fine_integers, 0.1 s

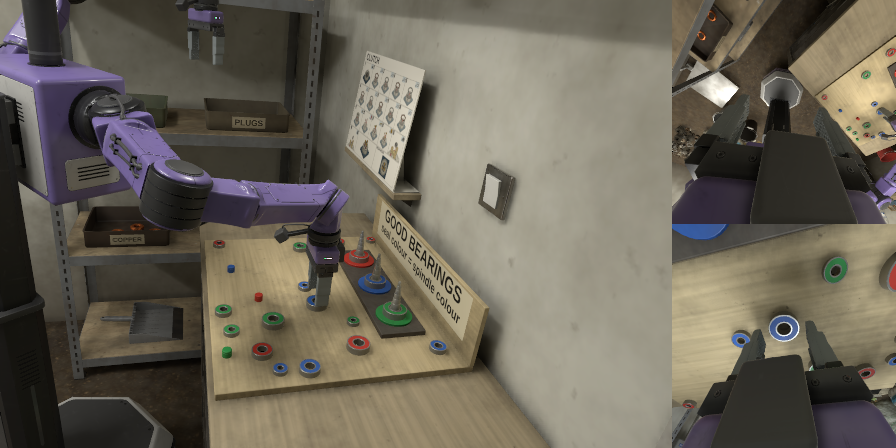R 319 -562 913, 0 0 -100, -59 -81 0, 59. L 492 50 1316, 0 0 -100, 0 -100 0, 94. Base. Camera -412 -1122 1481, 74 54 -40, 62 -78 11
31899,-56211,91271,29874,-9691,40,5940,49228,5021,131630,-31414,5,-1,9400,0,0,0

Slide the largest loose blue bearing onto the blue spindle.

31908,-56233,90092,29895,-9701,48,5940,49202,5050,131643,-31418,3,-8,9400,-2,0,-1
